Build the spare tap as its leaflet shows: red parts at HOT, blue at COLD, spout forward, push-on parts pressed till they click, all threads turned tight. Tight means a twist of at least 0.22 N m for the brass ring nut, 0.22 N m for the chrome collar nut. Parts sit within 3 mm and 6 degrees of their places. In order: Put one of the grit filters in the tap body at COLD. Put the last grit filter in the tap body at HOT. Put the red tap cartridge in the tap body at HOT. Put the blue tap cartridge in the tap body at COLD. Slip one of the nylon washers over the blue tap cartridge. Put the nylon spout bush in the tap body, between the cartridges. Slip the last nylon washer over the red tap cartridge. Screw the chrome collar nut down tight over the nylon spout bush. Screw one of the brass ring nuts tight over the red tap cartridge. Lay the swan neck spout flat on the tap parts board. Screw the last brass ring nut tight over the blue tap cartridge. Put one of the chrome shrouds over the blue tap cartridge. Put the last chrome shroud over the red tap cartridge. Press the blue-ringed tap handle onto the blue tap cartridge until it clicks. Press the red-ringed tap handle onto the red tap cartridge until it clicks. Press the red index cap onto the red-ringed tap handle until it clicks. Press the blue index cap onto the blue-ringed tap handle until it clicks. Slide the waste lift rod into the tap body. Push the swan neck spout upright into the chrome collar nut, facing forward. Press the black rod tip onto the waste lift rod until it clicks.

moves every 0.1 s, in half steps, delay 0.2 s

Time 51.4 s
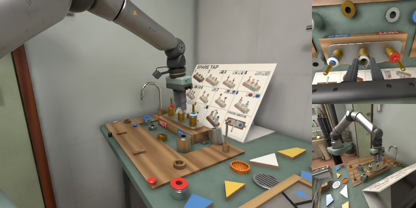C513 R523547424511599506451500587025e453456366

R502514501494500510500
R502514501496500507500
R502510501
R500506500
hold
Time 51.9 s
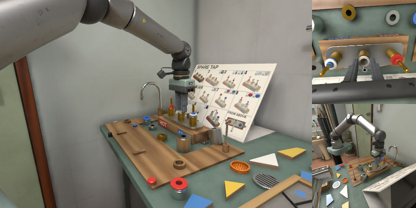C513 R524550424500600500451500587025e459464368

hold
R500500500500500500511
hold
hold
hold
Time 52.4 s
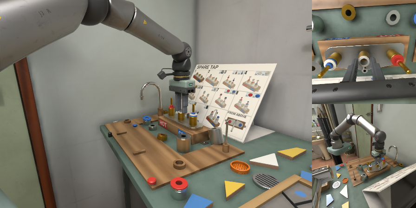C513 R524551424500600500451500587037e459464368

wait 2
R493482500
R481466505501498498500
R451472516503486495500
R422486526505470491500
R407496532509456489500
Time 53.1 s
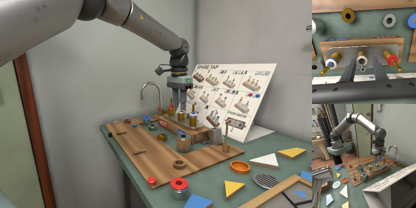C513 R521546425501600501449500586036e457461367

R408504534513448486505
R412508536517444487500
R411510538518442490500e461464480
R412510539518444492500e473474482
R413512542518444492500
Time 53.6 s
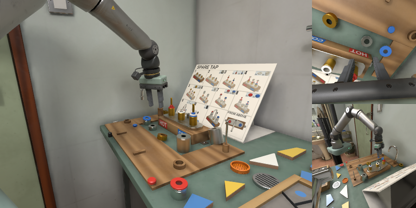C513 R496546435509598515416499554041e442448363

R413514542520442493500
R413516542520444498500
R416516544521444500500
R416518544521442503500
R416524544520442505500
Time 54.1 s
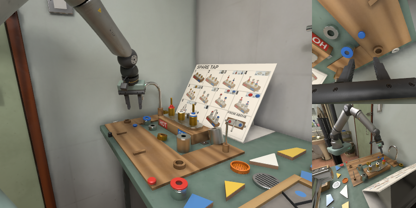C513 R469551448498592538400499496041e442443358

R418528545519446507500
R427532541515456506500
R441536533510470506500
R463534520506486506500
R483528509
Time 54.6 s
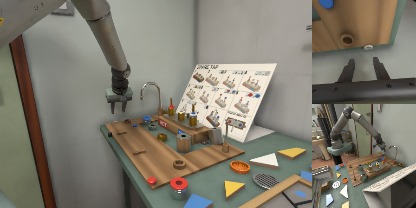C513 R448559459475585546412499452041e455452362

R495514504500500500500
R499504502
hold
hold
R502514497
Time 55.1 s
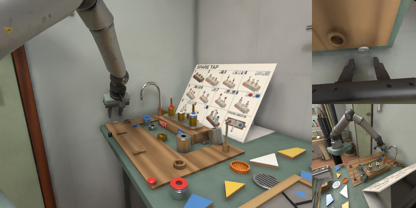C513 R446563460473585546413499451041e456455364

R501526494
R501528494
R502520497
R504510498
hold
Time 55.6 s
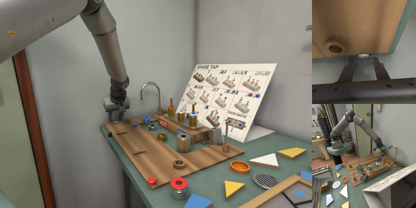C513 R446568459473585546413499451041e457458365

hold
R498500499500500500474
hold
R500500500
hold
R499500502
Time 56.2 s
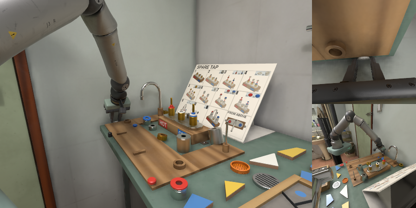C513 R446568459473585546413499451025e458458365

R498488503
R498478503
R498474503
R500480504
R500490504
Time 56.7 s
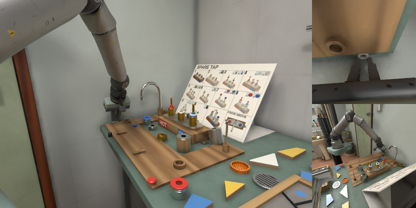C513 R446566459473585546413499451015e457457364

R499496502
hold
hold
R501508498512500507522
R501512498523502511500
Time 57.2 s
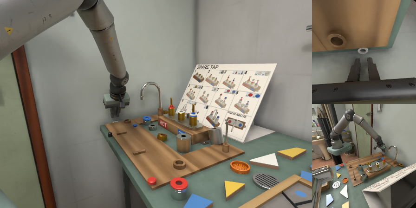C513 R446563460473585546413499451015e456456364

R506514497525504512500
R501510498523504511500
R503504499517504507500
hold
hold
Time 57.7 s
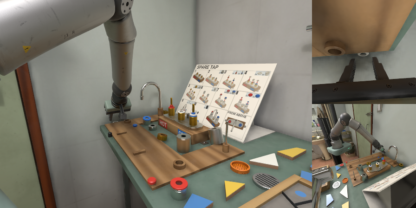C513 R446566460467571563411500454037e479465355

hold
R499506502
R497510505
R497512505
R497512505
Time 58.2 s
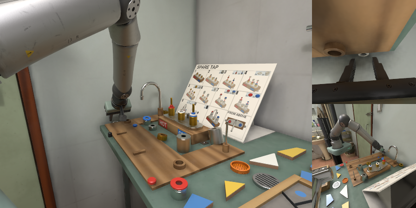C513 R446567460467571563411500454037e480466355

R498512503
R498510503
R499506502
hold
hold
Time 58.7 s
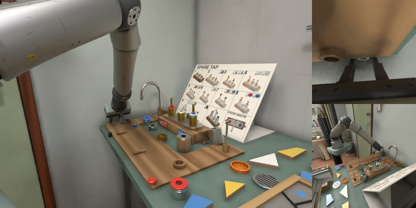C513 R445569461467571563411500454037e480469357

hold
hold
R500502500500500500478
hold
hold
hold
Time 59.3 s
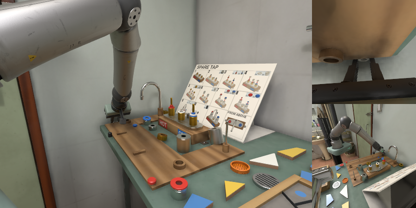C513 R445570461467571563411500454025e480469357

hold
R500498500
R501492498
R501486498
R501484498
R502482497
R503480495
R502486497
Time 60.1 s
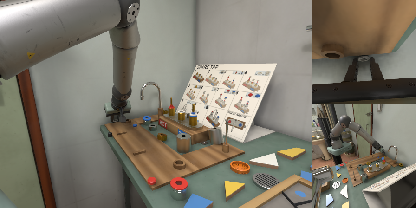C513 R445567461467571563411500454025e479467357

hold
R500500500
hold
R501498498
R511482490500498500500
R522464478
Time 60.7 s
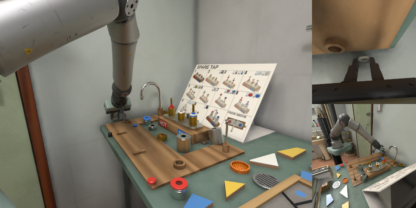C513 R446564460467571563411500454025e479465355

R535444467499496502500e500450461
R547432460499494502500
R557428457500492500500
R563432460500490500500
R569438466500488500500
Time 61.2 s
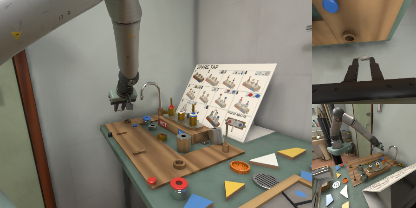C513 R455551452465571561413500450025e480455347

R576444473500488500500
R585452478500486500500
R590462481500484500500
R593474487499482502500
R596484491499482502500
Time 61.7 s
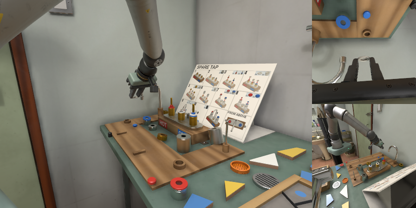C513 R476535443458571557420500440025e482447335

R598494495500480500500
R596502498500480500500
R590514501500482500500
R577518503500484500500
R556514503499490502500
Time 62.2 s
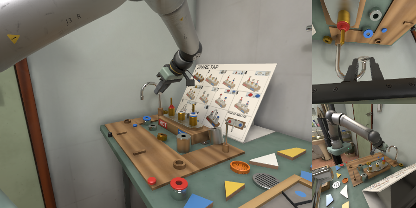C513 R503533441448571547432499426025e492460337

R534510501499494502500
R516504500
hold
R500500500
hold
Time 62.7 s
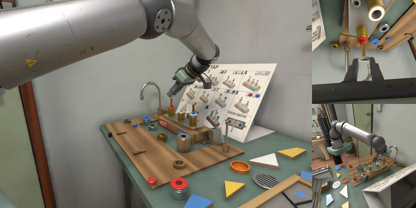C513 R514536442443571543438498421025e496476344

R500502500
R500508500
R500518500
R500530500
R500538500
R500532500
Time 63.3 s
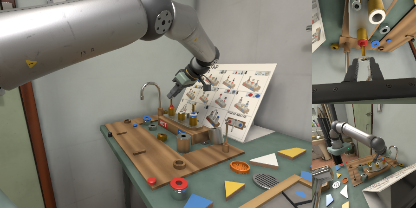C513 R514540442444571543438498421025e497478344

R500522500
R500516500
R500514500
R500510500
R500508500
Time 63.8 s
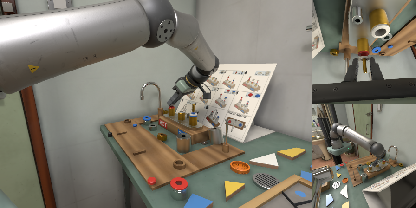C513 R514546442444571543438498422025e497480345

hold
R500502500
hold
hold
R500500500500500500511
hold
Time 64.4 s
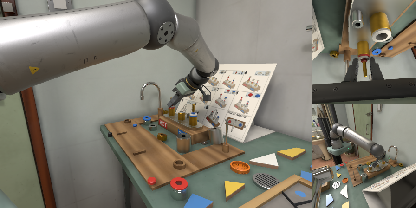C513 R514547442444571543438498422025e498481345

hold
hold
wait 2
R500480500
R498458499
R493436496
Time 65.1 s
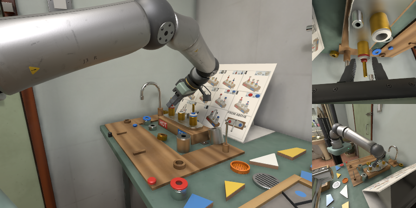C513 R514547442444571543438498422036e498481345

R485430494499506497500
R473448491492524490500e467398469
R462476485483542485500e444376465
R457498482478552482500
R458512478476556481515
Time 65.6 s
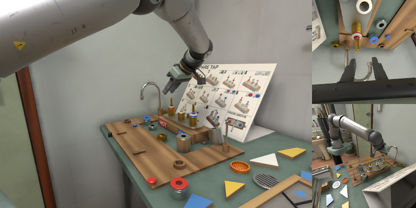C513 R510532440453575546428498430036e493465340

R460522481474556485500
R464530482472556488500
R471538486470556492500
R477542489471558495500
R482548492471558497500
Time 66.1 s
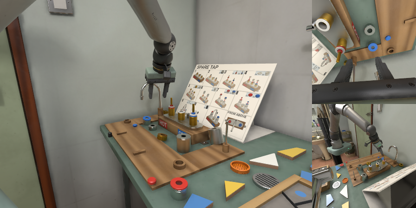C513 R499537435489590541403498477051e471441339

R485548494469556501500
R489550496469558505500
R490552497470558508500
R495550497473554510500
R497548498478548510500
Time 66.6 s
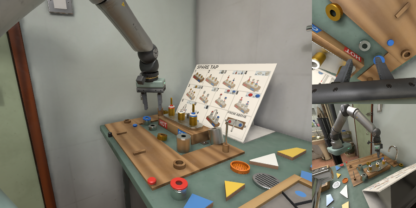C513 R494550433504599515406499533051e453444355

R498542499484532507500
R497534501
R500520500
hold
hold
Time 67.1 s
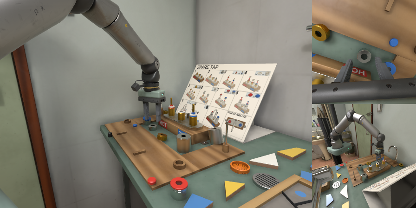C513 R494562432500600500419500559051e452457366

hold
R498520499
R498538499
R500540500
R501530498
R500516500
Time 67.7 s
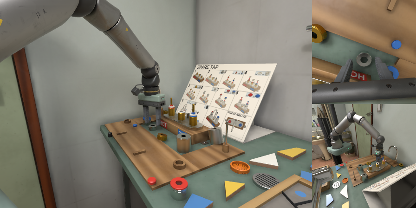C513 R493567432500600500419500559051e453460368

hold
hold
R500500500500500500475
hold
hold
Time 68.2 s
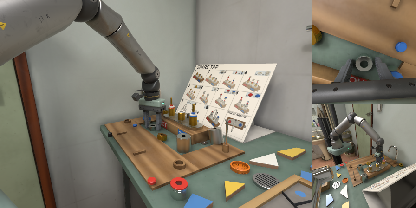C513 R493570432500600500419500559051e453461369

hold
R500498500
R500486500
R500476500
R500474500
R500478500
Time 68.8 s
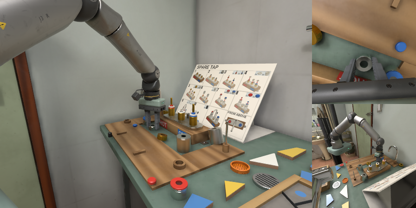C513 R493568432500600500419500559035e453460368

hold
hold
R500500500
hold
R500496500
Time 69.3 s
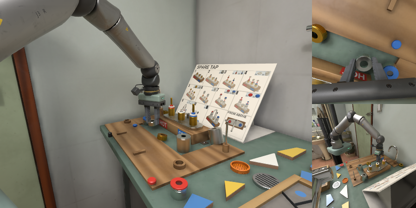C513 R493565432500600500419500559035e452458367

R505478499500498500500
R514456496500494500500
R538438490500486500500
R560432484500478500500
R579440479500474500500
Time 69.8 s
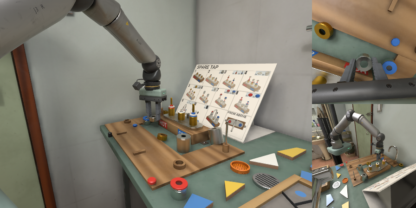C513 R496558432500600500417500556035e453456365

R585454478500474500500
R587470479500476500500
R581484480500478500500
R554504487
R527514493500496500500
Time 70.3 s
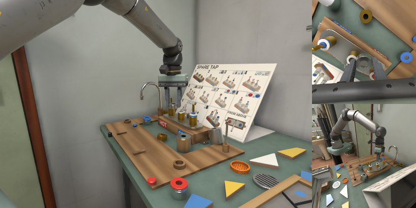C513 R518545426500600500406500535035e464455359

R509510496
hold
R500500500
hold
hold
hold
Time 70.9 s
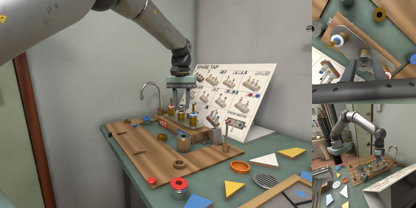C513 R524547424500600500405500531035e469458359

R500508500
R500516500
R500518500
R500516500
R500512500
R500514500
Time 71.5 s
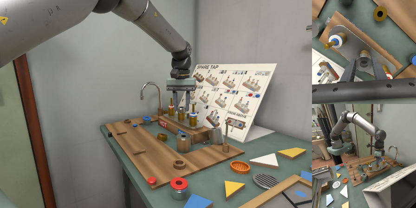C513 R524549424500600500405500531035e469459359

hold
hold
R500510500
R500506500
R500504500
R499504502
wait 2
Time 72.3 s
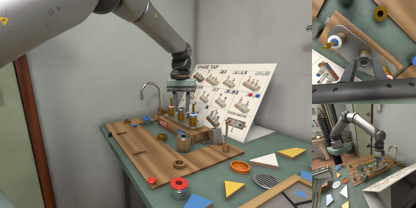C513 R524550424500600500405500531035e470460359

hold
R498504499
hold
R501504498
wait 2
R502498501
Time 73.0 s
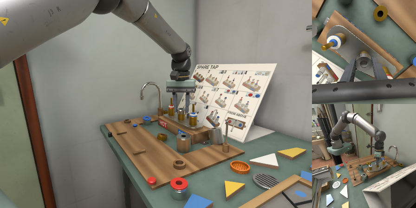C513 R524551424500600500405500531035e469460359

hold
R501500503
hold
R499500502
R497500501500500500500
R498500499
R499500497
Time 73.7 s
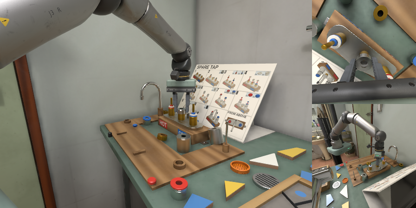C513 R524550424500600500405500531035e469460359

hold
R501500498
hold
R502500501
hold
hold
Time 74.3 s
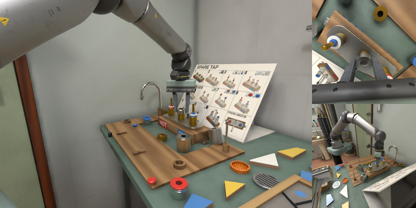C513 R524550424500600500405500531035e469460359

hold
R500504500498500499500
R500508500
R500508500
hold
hold
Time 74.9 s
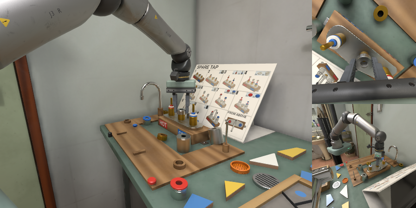C513 R524552424500600499405501531035e469461360

R503502499500544500500
R503502499500588500500
R503502499500600500500e480508518
R503502499500602500500
R503502499500604500500
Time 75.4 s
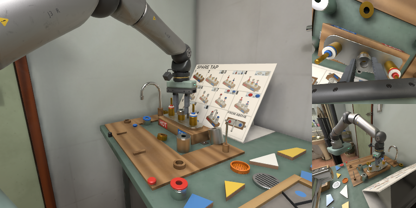C513 R524552424500600499426500567035e468461361

R503502499500604500500
R503502499500604500500
R503502499500604500500
R503502499500604500500
R503502499500604500500
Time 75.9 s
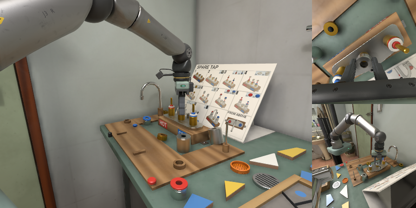C513 R524552424499600500515500599035e463463365

R503502499500602500500
R503502499500602500500
R503502499500604500500
R503502499500604500500
R503502499500604500500e478516517
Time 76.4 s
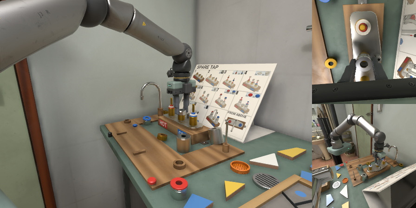C513 R524552424499600501590500543035e458465368

R503502499500600500500
R503502499500578500500
R503502499500550500510
R503502499500526500500
hold
